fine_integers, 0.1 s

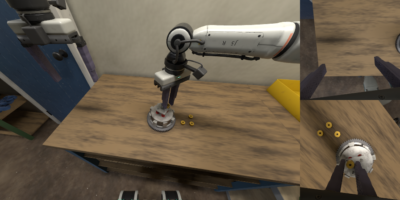R 453 -81 121, 0 0 -100, -53 85 0, 26. L 463 269 252, 0 0 -100, 0 -100 0, 128. Base. Head 0 46. Camera 151 0 456, 70 0 -72, 0 -100 0
45338,-8105,12112,8574,-30210,61,2646,46289,26944,25190,31413,13,7,12800,0,0,0,-6,7989

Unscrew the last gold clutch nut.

45324,-8115,12128,600,-31388,54,2646,46306,26928,25174,31411,13,8,12800,-4,-1,0,-5,7965
